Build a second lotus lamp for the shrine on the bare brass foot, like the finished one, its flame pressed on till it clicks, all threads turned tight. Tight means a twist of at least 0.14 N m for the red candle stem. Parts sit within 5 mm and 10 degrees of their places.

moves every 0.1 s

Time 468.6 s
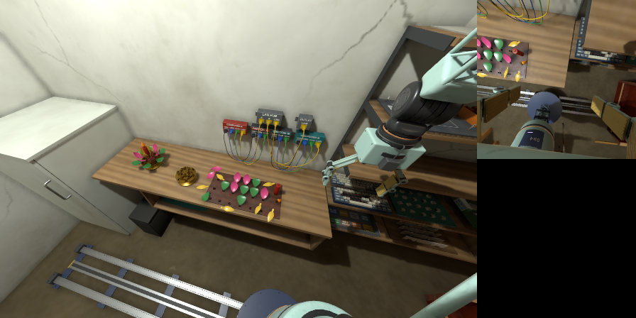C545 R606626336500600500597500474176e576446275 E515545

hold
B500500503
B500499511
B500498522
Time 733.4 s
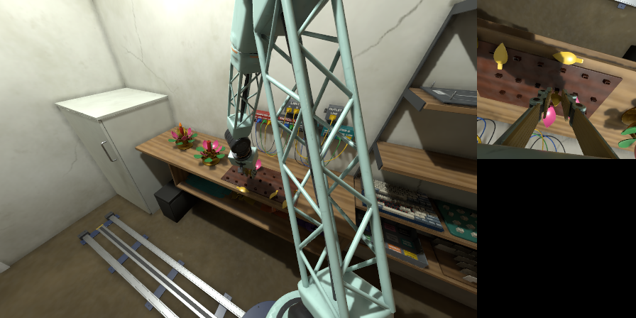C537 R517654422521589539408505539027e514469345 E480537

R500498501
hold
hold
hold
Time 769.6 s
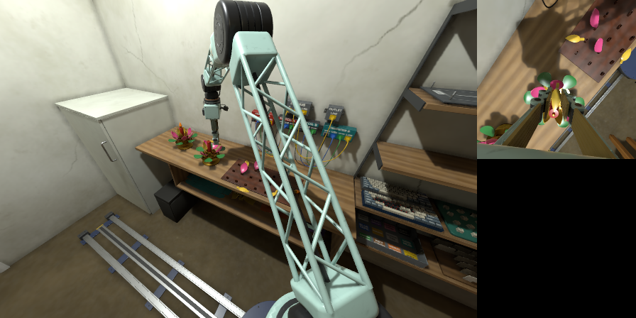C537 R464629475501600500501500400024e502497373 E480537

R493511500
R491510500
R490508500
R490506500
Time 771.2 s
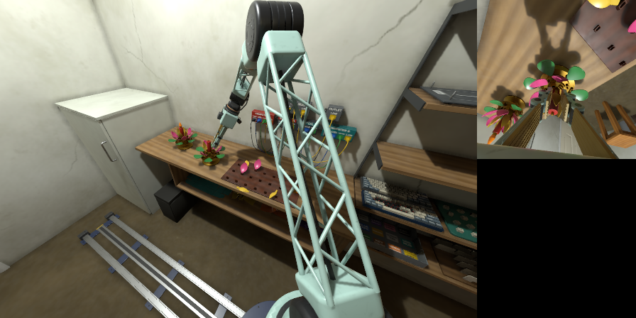C537 R463635475452588499510504401024e521496378 E480537

R502501501500499508500
R502500501500499505500
hold
hold
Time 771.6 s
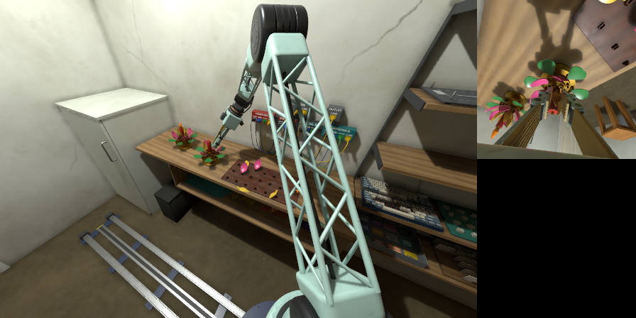C537 R463635475446584498511505401024e524497380 E480537

hold
hold
R500500498500504500500
R500500496500508499500
R500500493500516498500
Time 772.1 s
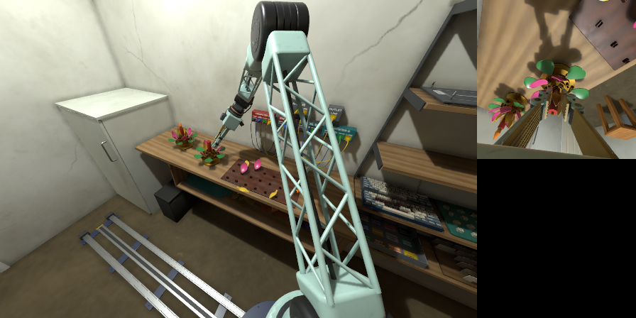C537 R463635474447584501505504400024e524496378 E480537

R501500491499523497500
R501500488499526496500
R500499489499524496500
R499499492500519497500
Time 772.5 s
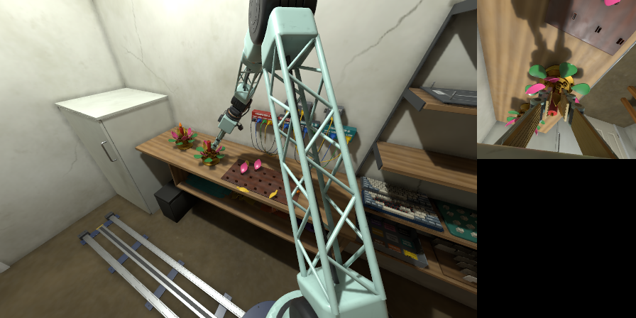C537 R463635470452586517472503404024e522486368 E480537

R500500495500512497500
R500500496499507498500
R499500498499504498500
hold
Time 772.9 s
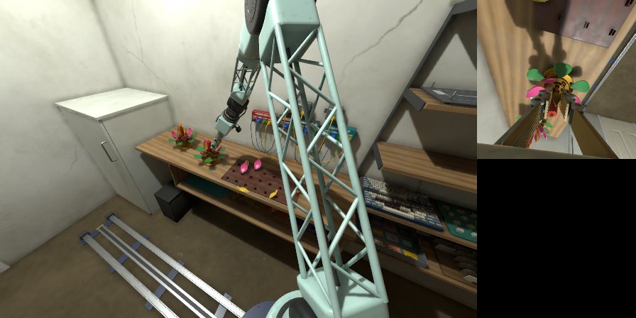C537 R463635469457588522460504408024e519482364 E480537

R500500500
hold
R500500500
hold
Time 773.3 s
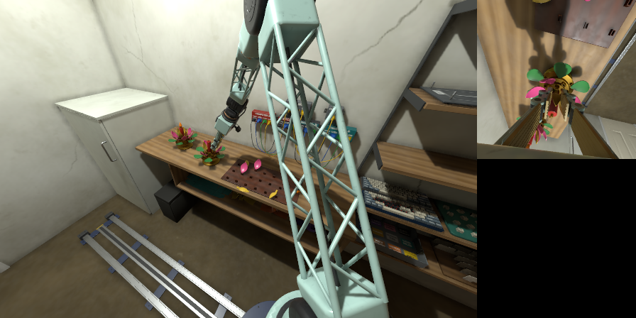C537 R463635469458588522460504408024e519482364 E480537

hold
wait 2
R499501500499500498500
hold
R499502500
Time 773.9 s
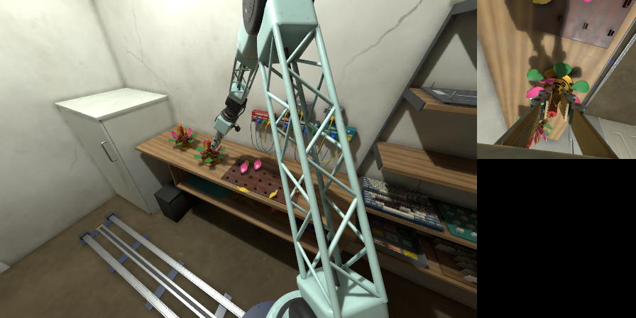C537 R463635469459589521460504408024e519483364 E480537

R500504500
R499505500
R499506500
R500506500
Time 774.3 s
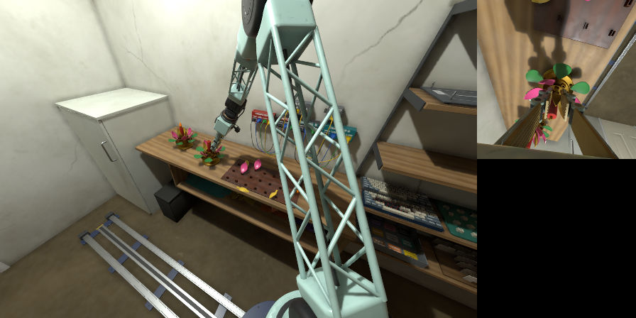C537 R463637469459589521460504408024e518483365 E480537

R500507500
R500508500
R499500500
hold
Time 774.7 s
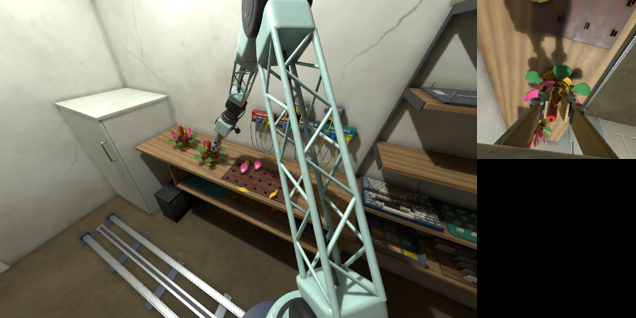C537 R463638469459589522460504408026e518484365 E480537

R500497500499500499505
R500501500500500500500
R500500500
hold
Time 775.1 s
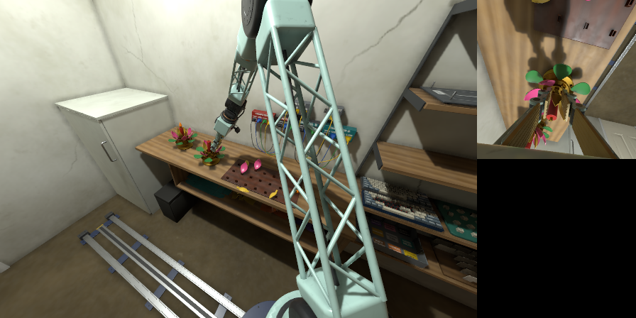C537 R463637469459589522460504409027e518484365 E480537

R500499499499500499500
R499499499498500497500
R498499499498500495500
R497499500497500495500
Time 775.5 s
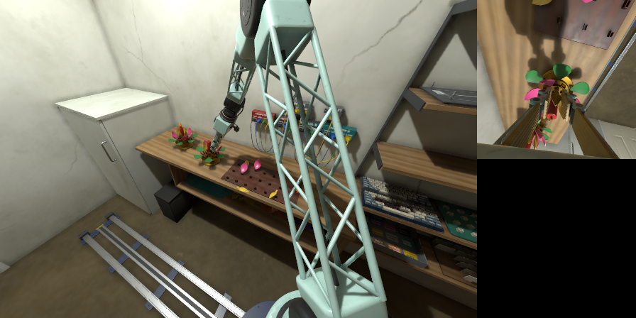C537 R463637469462590520460503408027e517484365 E480537

R498500500498500495500
R498503500
R499505500
R500506499
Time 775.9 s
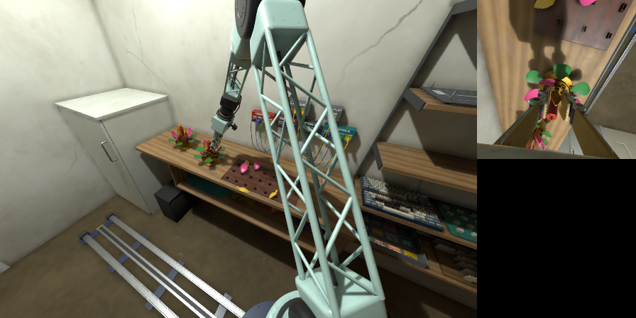C537 R462637469467592519460504409028e515484365 E480537

R500506499
R500500500500500500500
R499497499
hold
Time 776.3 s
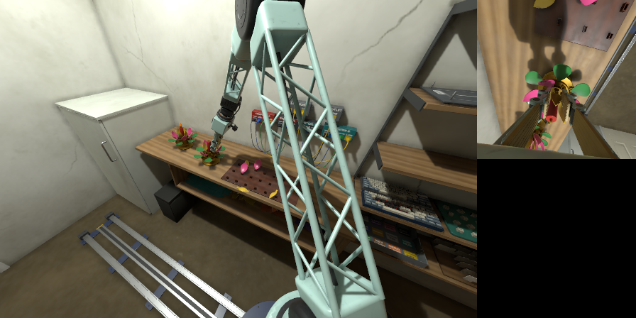C537 R462638469467592519460504408028e515485365 E480537

R500499500
R500499500499500501500
hold
hold
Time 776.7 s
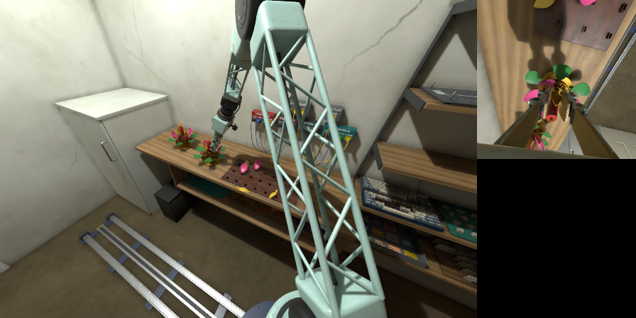C537 R462638469466592518460503408028e515485365 E480537

R499494499
R500487499
R503480497500498500500
R508480494501496499500
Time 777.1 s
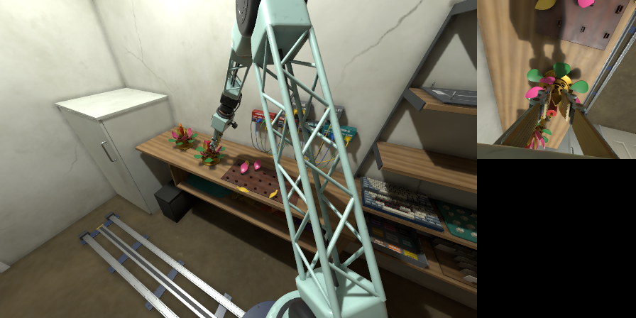C537 R462633468466592519461504408028e516483363 E480537

R516484489504490496500
R523488485507483494500
R526494484509475491500
R525497483510470488500
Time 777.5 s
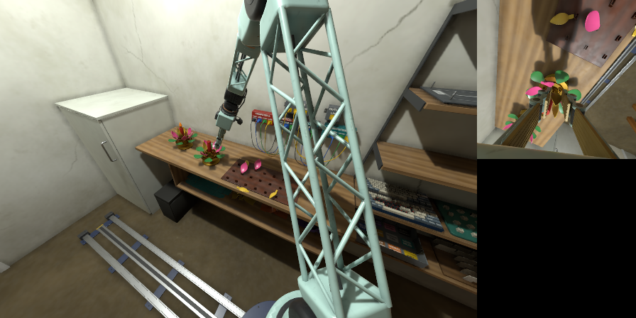C537 R471628463469593520483516403028e519476356 E480537

R521500486511467487500
R518501488512466486500
R517502489511466486500
R516502488510467486500
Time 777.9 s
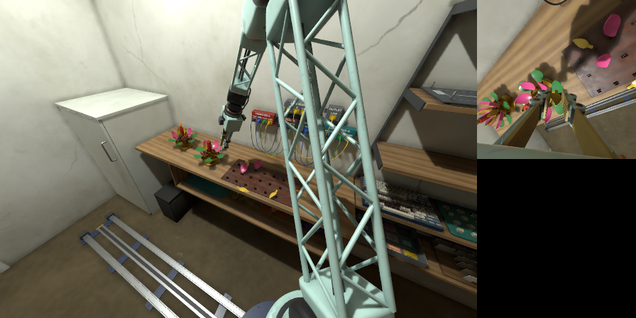C537 R479628457475594523534531411028e521472351 E480537

R516502489510467486500
R515503489509466485500
R514503489509466485500
R514502488508467485500
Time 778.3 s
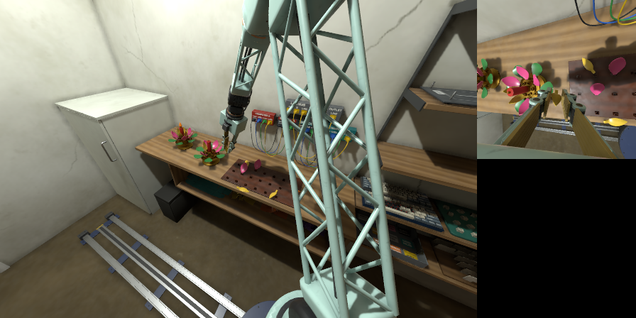C537 R485629453482595526576530443028e522469346 E480537

R515501488508466485500
R514502489507466485500
R514503488506466484500
R514503488505467484500
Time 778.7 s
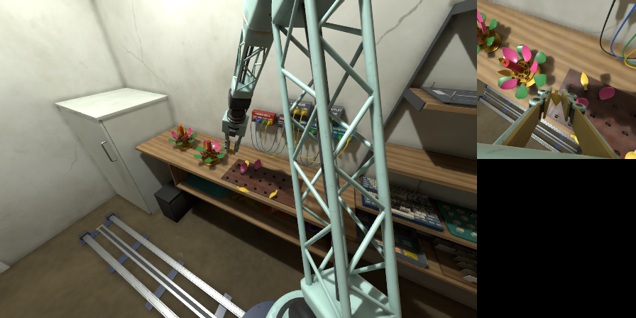C537 R491630448488595529598515490028e522466342 E480537

R514503487505467484500
R513503488505467484500
R513503487504466483500
R513503488503466483500
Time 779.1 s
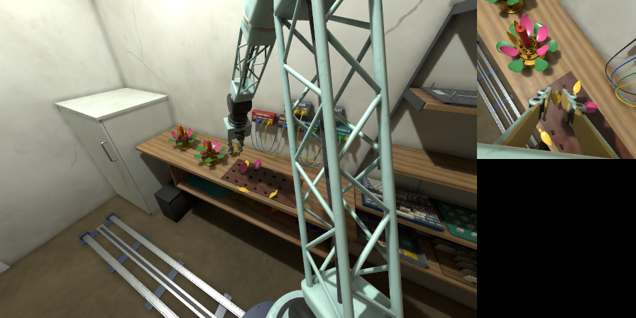C537 R496631443495594533592492538028e522464339 E480537

R514503487502467483500
R514503487502467483500
R514504486502467483500
R514504487501467483500
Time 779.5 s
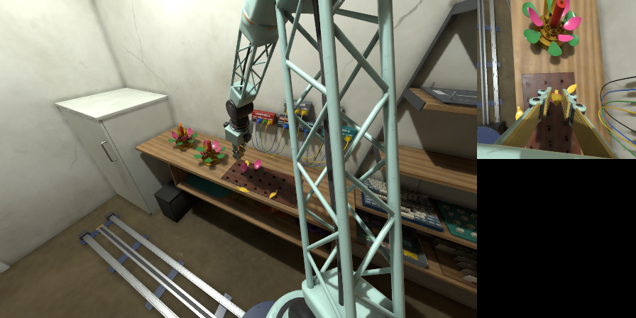C537 R502633437501594535559471576028e522462336 E480537

R514504487500467483500
R515504486500467482500
R515504486500467482500
R516504486499467482500
